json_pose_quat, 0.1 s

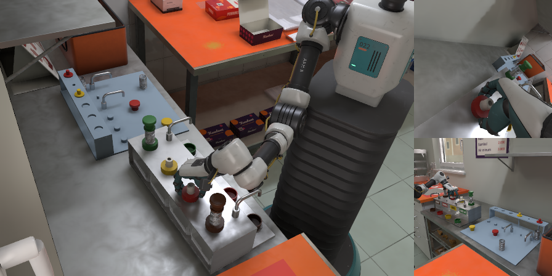R 564 -261 930, 0 0 -100, 5 -100 0, 39, tips 2 21 123, 26 73 125, 6 76 125, -10 43 56, -22 41 51. Base. Camera 1219 152 1834, -65 -37 -67, -55 83 7
{"arm": {"position": [0.564, -0.261, 0.930], "rotation": [0.001, 1.000, 0.023, -0.001], "gripper": 0.039, "thumb": [0.002, 0.021, 0.123], "index": [0.026, 0.073, 0.125], "middle": [0.006, 0.076, 0.125], "ring": [-0.010, 0.043, 0.056], "little": [-0.022, 0.041, 0.051]}, "base": [0.000, 0.000, 0.000]}

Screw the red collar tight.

{"arm": {"position": [0.566, -0.260, 0.931], "rotation": [-0.001, 1.000, 0.010, -0.001], "gripper": 0.025, "thumb": [0.028, 0.050, 0.114], "index": [0.021, 0.058, 0.121], "middle": [0.005, 0.058, 0.119], "little": [-0.021, 0.041, 0.051]}}
